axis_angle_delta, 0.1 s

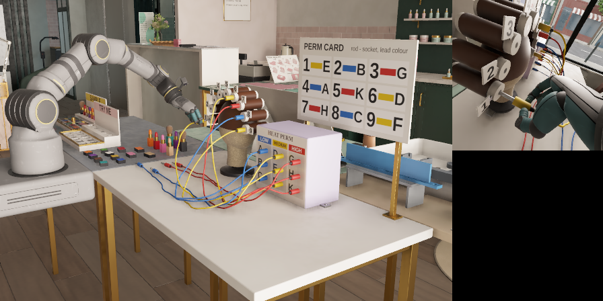R 618 117 162, 47 -1 -88, -3 -100 0, 4, tips 15 27 90, 16 49 92, 6 38 53. Base. Camera -204 -1298 486, 53 81 -25, 83 -55 0

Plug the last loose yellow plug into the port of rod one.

position: 0.1 0.0 0.0; rotation: 0.12 -0.94 0.32 0.1; gripper: 0.0; thumb: 0.1 0.5 -0.2; index: 0.1 -0.4 -0.2; middle: 0.0 0.0 0.0
